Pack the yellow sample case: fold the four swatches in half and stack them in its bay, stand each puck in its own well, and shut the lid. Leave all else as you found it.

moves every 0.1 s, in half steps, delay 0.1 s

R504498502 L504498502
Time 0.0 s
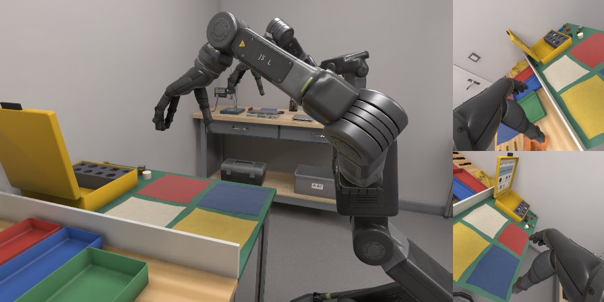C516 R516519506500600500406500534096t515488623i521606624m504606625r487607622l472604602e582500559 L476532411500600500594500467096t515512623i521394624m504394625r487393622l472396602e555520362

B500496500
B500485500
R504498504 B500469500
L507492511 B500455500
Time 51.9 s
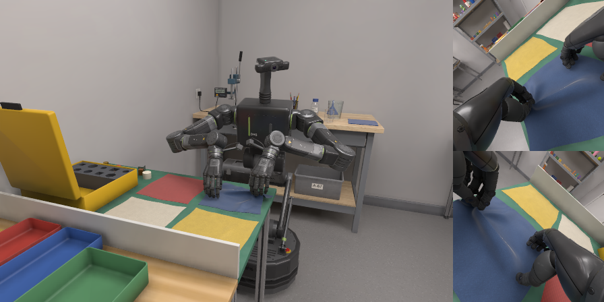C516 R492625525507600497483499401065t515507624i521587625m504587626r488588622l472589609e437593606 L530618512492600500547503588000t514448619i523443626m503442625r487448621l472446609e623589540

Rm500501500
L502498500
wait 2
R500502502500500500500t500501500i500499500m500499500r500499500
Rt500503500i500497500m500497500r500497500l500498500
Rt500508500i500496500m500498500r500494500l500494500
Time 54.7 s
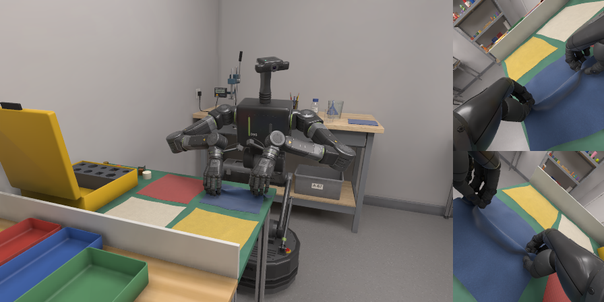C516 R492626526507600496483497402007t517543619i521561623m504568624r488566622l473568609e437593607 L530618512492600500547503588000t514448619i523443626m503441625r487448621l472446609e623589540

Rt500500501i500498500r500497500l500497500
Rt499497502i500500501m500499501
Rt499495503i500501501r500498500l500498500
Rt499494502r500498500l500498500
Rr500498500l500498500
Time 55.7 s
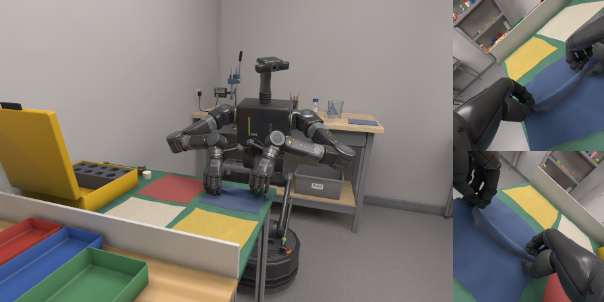C516 R492625526506600496483497402015t515535623i521563625m504567625r487560622l472562609e437593607 L530618512492600500547503588000t514448619i523443626m503441625r487448621l472446609e623589540

R501494506t500502500i500498499m500499500r500499500l500499500
Rt501510497i500494498m500497499
R502496504t501517494i500490497m500496498
R502496504t501516494m500496498
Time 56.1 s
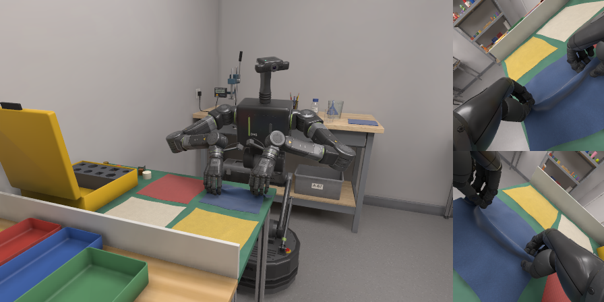C516 R493625527507600496483497402005t516541622i521558624m504565624r487560622l472562609e437593607 L530618512492600500547503588000t514448619i523443626m503441625r487448621l472446609e623589540

R502496504i499494498r500499500l500499500 Lm501512495
Rm500498500
hold
Ri500493498m500498500r500499500l500499500
R502498504t501509497m500498499
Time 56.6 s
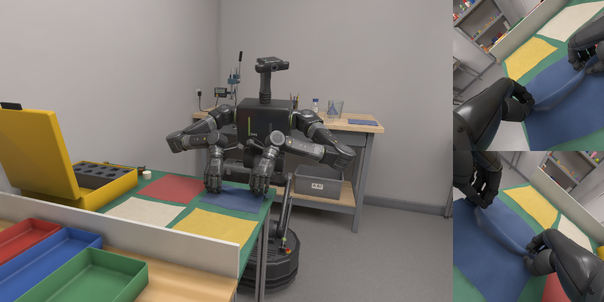C516 R493625527507600496483497402002t516543621i520558624m504563624r487560622l472561609e437593607 L530618512492600500547504588000t514448619i523443626m503442625r487448621l472446609e623589540

Rm500498499r500499500
Rr500499500
Ri500492498m500498500r500498500l500499500
Rt501510496
Ri499491497
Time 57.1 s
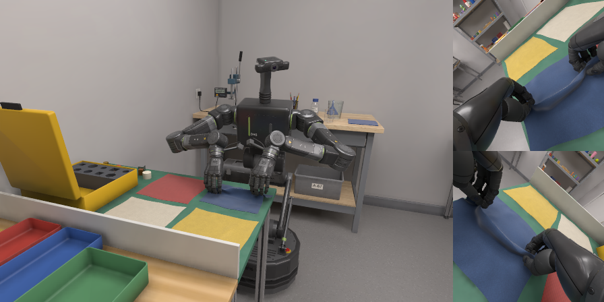C516 R493625528507600496483497402001t516544621i521558625m504562624r487558622l472560609e436593607 L530618512492600500547504588000t514448619i523443626m503442625r487448621l472446609e623589540

Rm500497499r500498500l500499500
Ri499491497
hold
Rt501511496
Rl501499500
Ri500490497
Rm501497499
Rt501511495
Rt501512495r500499500l500499500 Lt504485492i497517493m501509497r500499500l500499500
L500498500t502504502i498505498m501503499r500495501l500495500
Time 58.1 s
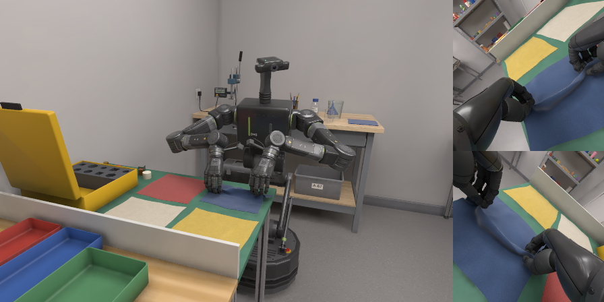C516 R493625528507600496483497402001t516544622i521558625m504560624r487556622l473558609e436593607 L530618512492600500547503588000t514448619i523443626m503442625r487448621l472446609e623589540

Lt501517505i498498500m501499500r500492500l500494500
Ri499489496 L498500500t501519506r500494500l500494500
L498500500t502524505i498495499m501497499r500494500l500494500
L500500500t501509502i500497500m500498500r500498500l500497500
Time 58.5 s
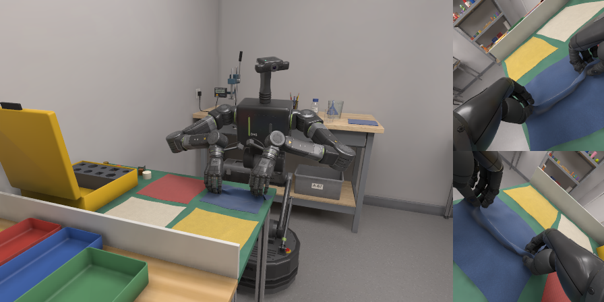C516 R493625528507600496483497402001t516544622i521558625m505560624r487556622l473557609e436593607 L530618512492600500547504588007t515463624i521442626m504441625r487441621l472440609e623589540

L500500500t500505500i500495500m500495500r500495500l500494500
L500500498t500500499i501498500m500498500r500497500l500497500
Lt500503499i500495500m500495500r500494500l500494500
Lt500501500i500498500m500498500r500498500l500498500
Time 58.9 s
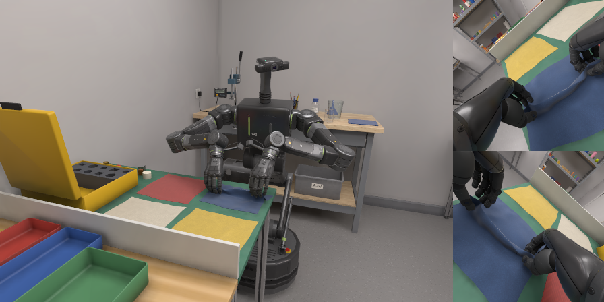C516 R493625528507600496483497402001t516544622i521558625m505560624r487556622l473557609e436593607 L530619511492600500547503588019t515470624i521437625m504437625r487436621l472434609e623590540

L500498500t500505500i500495500m500494500r500495500l500495500
L500500500t500503500i500497500m500497500r500497500l500497500
L500500500t500506500i500494500m500494500r500494500l500494500
L500500500t500502500i500498500m500498500r500498500l500498500
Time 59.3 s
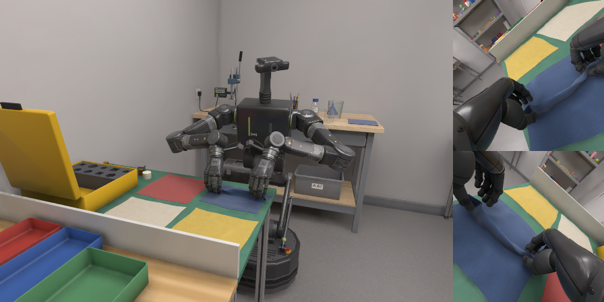C516 R493625528507600496483497402001t516544622i521558625m505560624r487556622l473557609e436593607 L530619511492600500547503588028t515474624i521432625m504432625r487431621l472429609e623590540

Lt500506500i500495500m500495500r500495500l500495500
L498500500t500503500i500498500m500498500r500498500l500498500
Lt500506500i500494500m500494500r500494500l500494500
L500500498t500502500i500498500m500498500r500498500l500498500
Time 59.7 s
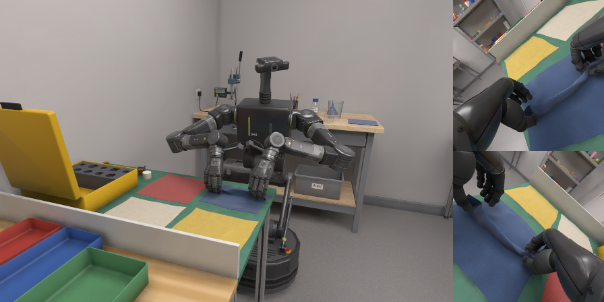C516 R493625528507600496483497402001t516544622i521558625m505560624r487556622l473557609e436593607 L530619510492600500547503588037t515479624i521427625m504427625r487427622l472425609e622590540

Lt500506500i500494500m500494500r500494500l500494500
Lt500502500i500498500m500498500r500498500l500498500
L500498500t500506500i500494500m500494500r500494500l500494500
hold
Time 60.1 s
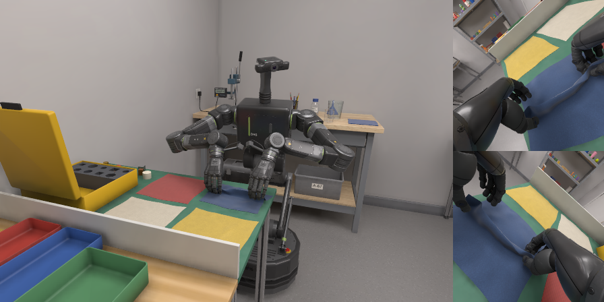C516 R493625528507600496483497402001t516544622i521558625m505560624r487556622l473557609e436593607 L530619510492600500547503588047t515484624i521422625m504422625r487422622l472420610e622590540

hold
L500498502
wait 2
L500500500m500501500
L500502500t500502500i500498500m500498500r500498500l501498500
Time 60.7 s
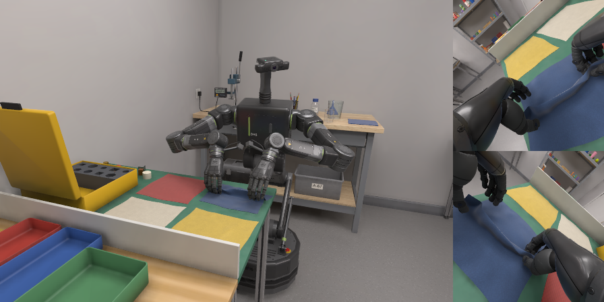C516 R493625528507600496483497402001t516544622i521558625m505560624r487556622l473557609e436593607 L530619510492600500547504588054t515488624i521419625m504418625r487418622l472416610e622590540

L498506502502500500500
L498508502t500503500i500497500m500497500r500497500l500497500
L498510502502500498500m500498500
L500510500t500502500i500498500m500498500
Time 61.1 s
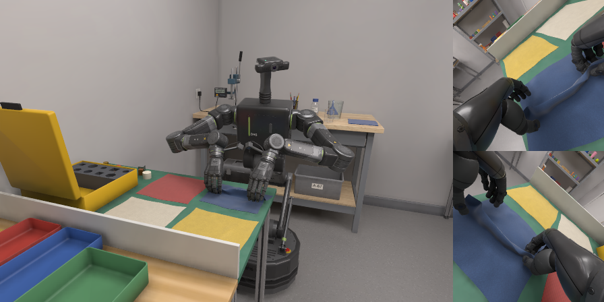C516 R493625528507600496483497402001t516544622i521558625m505560624r487556622l473557609e436593607 L529621510492600501547503588059t515490624i521416625m504416625r487415622l472413610e622591541

L500512502
L500512502
L500512502
L502510500
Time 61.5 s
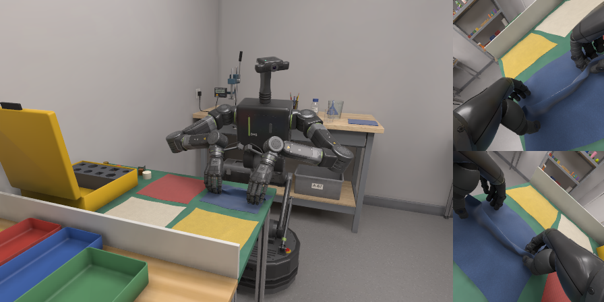C516 R493625528507600496483497402001t516544622i521558625m505560624r487556622l473557609e436593607 L529624510493600502547502588062t515491624i521415625m504415625r487415622l472412610e621592541

L502508502
hold
hold
hold
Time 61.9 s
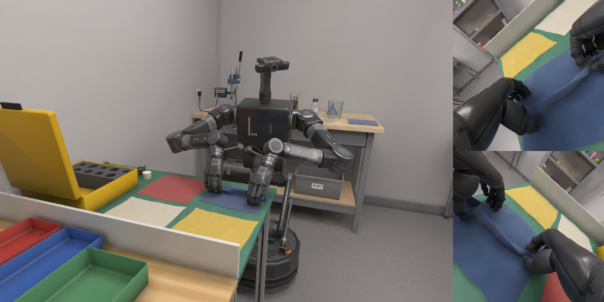C516 R493625528507600496483497402001t516544622i521558625m505560624r487556622l473557609e437593607 L529625510493600502547502588062t515491624i521415625m504414625r487415622l472412610e622593541

Lt500503500i500498500m500498500r501497500l500498499
L502502504t500504500m500497500
L503502506t500506500i500496500m500495500r500496500l500497499
L503502508i500498500m500497500r500499500
L503502508t500511500i500496500m500496500r500496500l500497499
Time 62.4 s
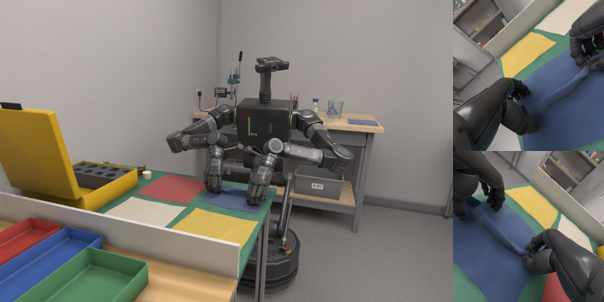C516 R493625528507600496483497402001t516544622i521558625m505560624r487556622l473557609e437593607 L529625510493600502547502588066t515491624i521411625m504410625r488411622l472409608e622593541

L503502510t500510500i500499500m500499500r500499500l501499500
Lt500513499i500496500m500497500r500495500l500497499
L503502508t501511499r500497500
L503502508t501513498i500495500m500496500r500495500l500496498
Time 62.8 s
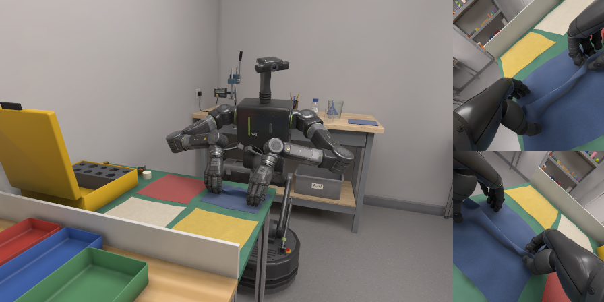C516 R493625528507600496483497402001t516544622i521558625m505560624r487556622l473557609e437593607 L529625511493600502547502588078t515501624i521408626m504408625r488407622l472406608e622593541

L503500508m500496500
L503500508t500509499i500496500m500494501r500496500l500496498
L503500508t500502500i500496500m500494500r500496500l499495498
Lt500497501m500493500l499494497
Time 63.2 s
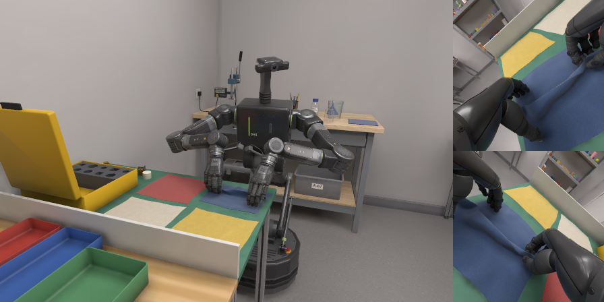C516 R493625528507600496483497402001t516544622i521558625m505560624r487556622l473557609e437593607 L530625512493600501547502588094t515512623i521403626m504403625r488402622l473405607e623593542

L501500506t500494501r500498500
hold
Lt500496501
Lt500496501m501498500
hold
Lm501499501
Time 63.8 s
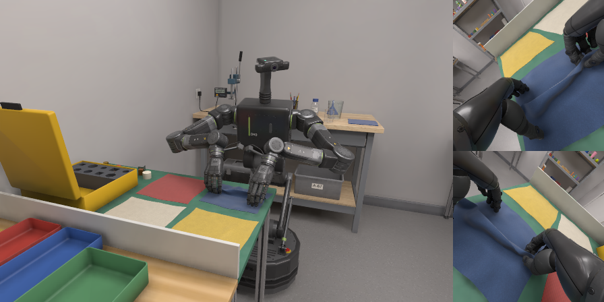C516 R493625528507600496483497402001t516544622i521558625m505560624r487556622l473557609e437593607 L530625513493600502547502588092t515507624i521401626m504399625r487401622l473404606e623593542

L500500502t500498501i500498500m501498501r500498500l499496498
L501500506
L503500510498500502500t500500501i500498500m500497500r500498500l499495498
L503500510e508498501
L503500512498500502500t500505499i500498500m500499499r500498500l500496498
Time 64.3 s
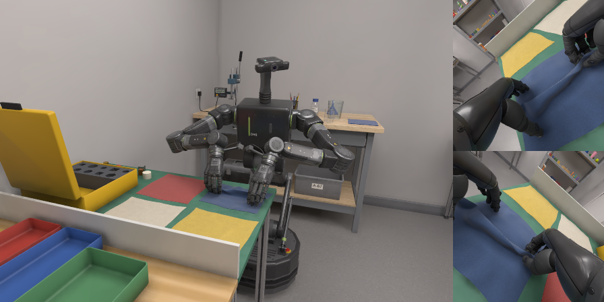C516 R493625528507600496483497402001t516544622i521558625m505560624r487556622l473557609e437593607 L531625514492600501547503588091t514503625i521398625m504396626r487398622l472399604e624593542

L503502512496500502500t501507498m500500499
L505502513t501509498i500498500r500497500l500498499
L505502513t501509497r500498500
L505502513t501510497i500497499m500498500r500498500
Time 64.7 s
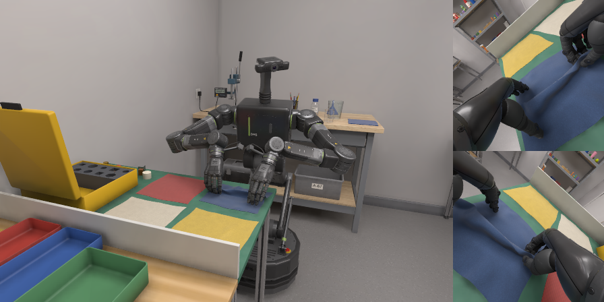C516 R493625528507600496483497402001t516544622i521558625m505560624r487556622l473557609e436593607 L531625516492600499547505588096t515508624i522397625m504396625r487396622l472397603e625593542

L505502513t501509497
L505500511t501508497m500498500r500498500l500498499
L503500510t500505498
L501500508t500502499
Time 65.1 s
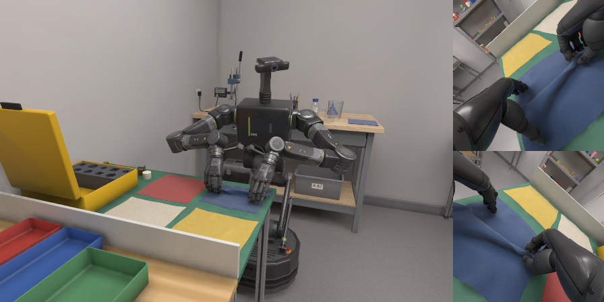C516 R493625528507600496483497402001t516544622i521558625m505560624r487556622l473557609e436593607 L532625518492600499546505588096t516517621i522395624m504394625r487393622l472396602e626594543

Lt500498501
Lt500497501
Lt500497502
Lt500496502
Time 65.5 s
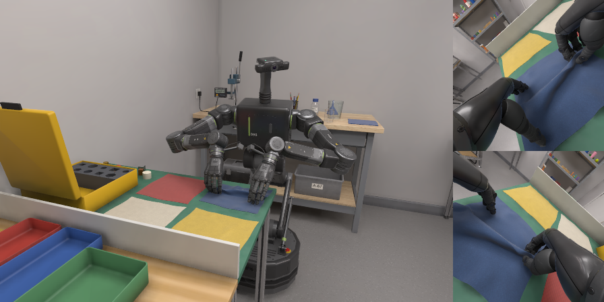C516 R493625528507600496483497402001t516544622i521558625m505560624r487556622l473557609e436593607 L532626518492600499547505588096t515517621i522395624m504394625r487393622l472395602e626594543

Lt500495502
L500494500500500500500t500494502
L500492500502500500500t500493502i499502500m500502500r500503500l500502501
L500494498502500498500t500493503i499502501r500507500l500505503
L498496498502500498500i500503501m500503500r500502500l500501501
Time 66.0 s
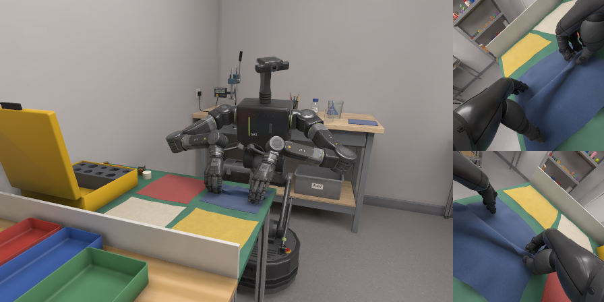C516 R493625528507600496483497402001t516544622i521558625m505560624r487556622l473557609e437593607 L532625518492600500547504588096t516510624i521396625m504395625r487395622l472397603e625593542

L498496498m500503501r500502500l500502501
R500498502 L498496496t500497500i500505500m500503500r500502500
L498498496t499498501i500502501m500501501l500502501
L498498496t500493502i500503501m500502500r500505500l500502501
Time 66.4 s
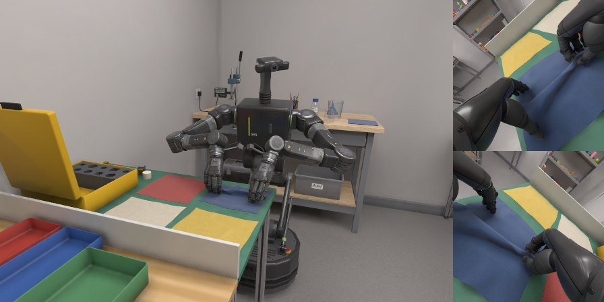C516 R493625528507600496483497402001t516544622i521558625m505560624r487556622l473557609e436593607 L531625517493600501547503588092t515506624i521401626m504399625r487400622l472402605e624593542

L498498496t500497500i500503500m500505500
L499498494i500503499m500504499r500504500l500502501
L498498496t500501499i500504499m500505500r500503500
L498498496t499498499i500504498m500505500r500504500l500503501
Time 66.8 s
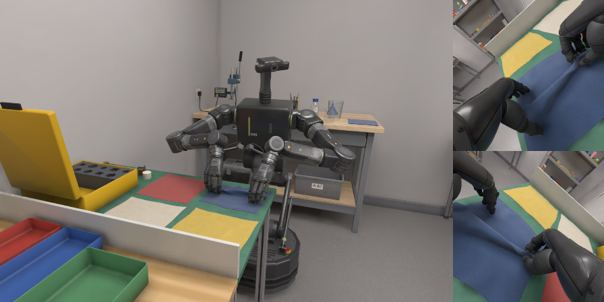C516 R493625528507600496483497402001t516544622i521558625m505560624r487556622l473557609e436593607 L531625515493600501546503588084t516503625i521405626m504403625r487404622l472404607e624593542

L498496496t499496500i500501499m500505500r500504500
L498496496i500503500m500505500r500504500l500503501
L498498496t500495500i500504500m500504500r500504500l500502501
L498498496m500505500r500505500l500504502
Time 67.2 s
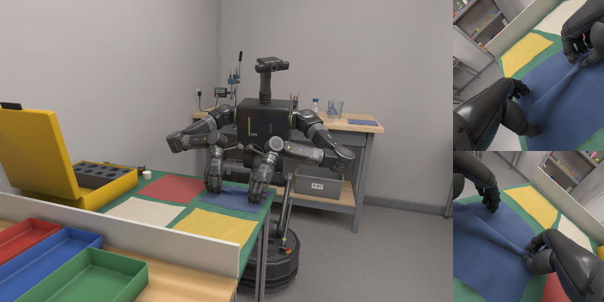C516 R493625528507600496483497402001t516544622i521558625m505560624r487556622l473557609e436593607 L531625514493600501547503588074t515499625i521409626m504409625r487409622l472408608e624593542

L498498496t500496500i500504500m500504500
L498498496t500496500i500505500m500505500r500505500l500505501
L498498496t500496500
L498498496t500496500i500504500m500505500r500505500l500504500
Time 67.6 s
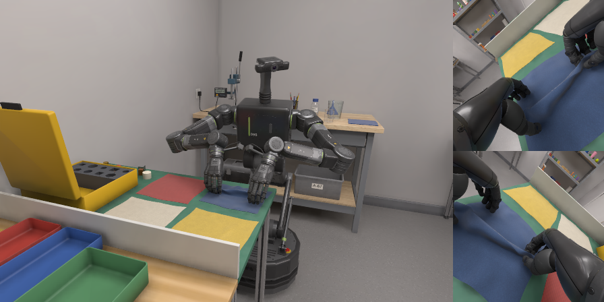C516 R493625528507600496483497402001t516544622i521558625m505560624r487556622l473557609e436593607 L530625513493600501547503588065t515494625i521414626m504414625r487414622l472413610e623593542

L498496496t500496500i500504500l500503500
L498498496t500496500i500505500m500505500r500505500l500504500
L498498496t500496500i500504500l500503500
L498498496t500496500i500505500m499505500r500505500l500503500
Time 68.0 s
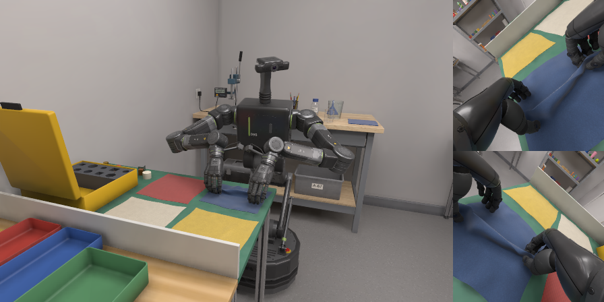C516 R493625528507600496483497402001t516544622i521558625m505560624r487556622l473557609e436593607 L530625512493600501547503588055t515490625i521420626m505419625r488419622l472417610e623593541

Lt500496500l500503500
L498498498t500496500i500505500m500505500r500504500l500503500
Lt500496500l500504500
L500498500t500495500i500504500m500504500r500504500
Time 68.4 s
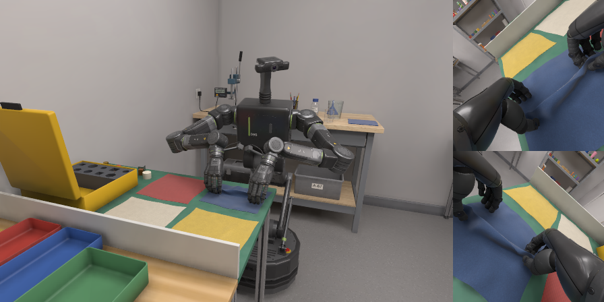C516 R493625528507600496483497402001t516544622i521558625m505560624r487556622l473557609e436593607 L529625511493600501547503588046t515485625i521425626m504425625r488424622l472421610e622593541

Lt500495500m500503500l500504500
L502498502t500495500i500504500m500504500r500505500l500504500
Lt500495500l500504500
L502498504t500495500i500504500m500504500r500504500l500504500
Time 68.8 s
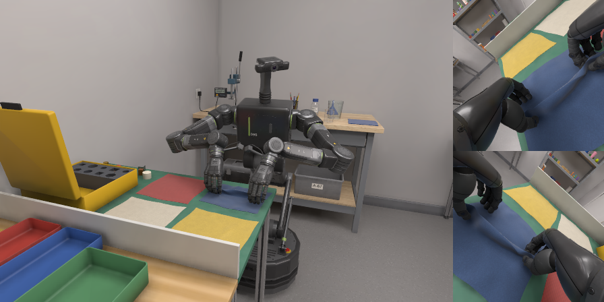C516 R493625528507600496483497402001t516544622i521558625m505560624r487556622l473557609e436593607 L529625511493600501547503588036t515480625i521429626m504429625r488429622l472426610e622593541

Lt500495500i500503500l500503500
Lm500501500r500505500l500506500
L502498502t501490498i500506499m500503499r500506500l500507500
L502498504t500495500i500505500m500505500r500504500l500504500
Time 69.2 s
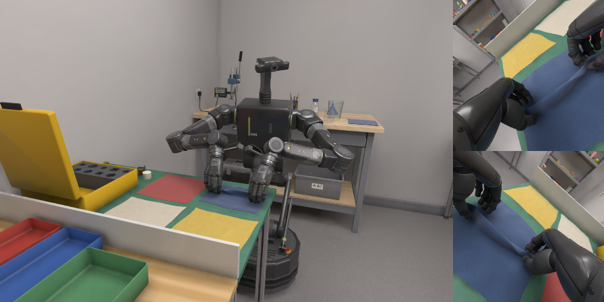C516 R493625528507600496483497402001t516544622i521558625m505560624r487556622l473557609e436593607 L530625511493600501547503588028t515475625i521432625m504432625r488433622l472431610e622593541

Lt500495500
Lt500499500i500501500m500499500r500503500l500503500
Lt500491498i500505499m500501500r500505500l500505500
L502498504t500496500i500504500m500505500
